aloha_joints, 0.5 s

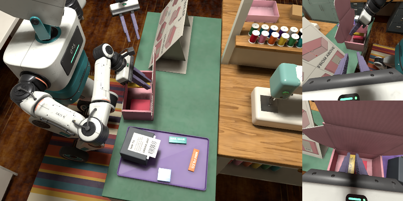R joints 93 22 -78 123 -119 100 87, 462 -26 103, 61 8 -79, 13 -99 0, 21. L joints 99 93 -76 139 -61 57 -14, 357 178 162, 38 -67 -64, -87 -49 0, 34. Torso joints 212. Base. Camera 608 -613 1016, -11 48 -87, 98 18 -2
[1.726, 1.617, -1.320, 2.419, -1.071, 0.987, -0.242, 0.26, 1.615, 0.389, -1.362, 2.142, -2.085, 1.742, 1.519, 0.16, 0.212, 0.000, 0.000, 0.000]

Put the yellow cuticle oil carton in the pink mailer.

[1.728, 1.616, -1.318, 2.418, -1.069, 0.989, -0.241, 0.26, 1.496, 0.415, -1.518, 2.178, -2.278, 1.649, 1.578, 0.00, 0.211, 0.000, 0.000, 0.000]
